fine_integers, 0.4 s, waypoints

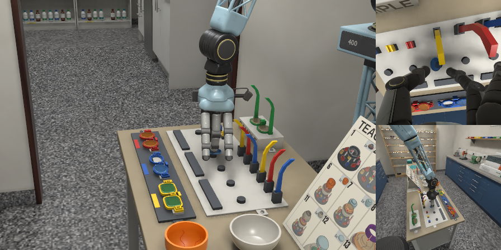R 677 -73 52, 0 1 -100, 48 88 1, 39, tips 0 -32 176, 30 125 157, 0 30 178, -30 125 157. Base. Camera 1350 908 630, -47 -78 -41, -86 50 3
67669,-7287,5195,7694,30436,183,3853,0,-3208,17613,3034,12454,15681,0,2975,17799,-3034,12489,15667,0,0,0

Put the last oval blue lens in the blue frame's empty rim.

66814,-7775,4413,7162,30569,183,3892,0,-3229,17656,3034,12461,15673,0,2984,17793,-3034,12429,15639,5,0,-3
